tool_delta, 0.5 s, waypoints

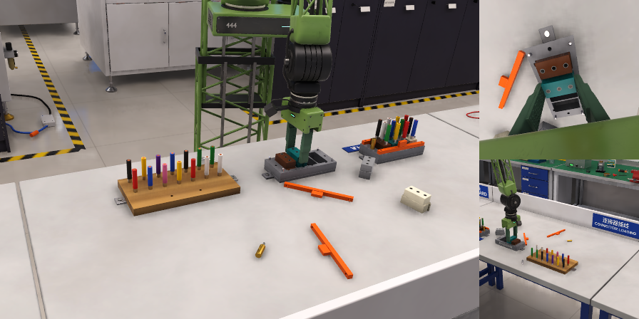R 175 539 1072, 1 100 0, -46 0 89, 51. Base. Camera 583, 3 46 89, 100 -6 0

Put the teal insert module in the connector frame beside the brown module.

R500500510500500500491 B500500500
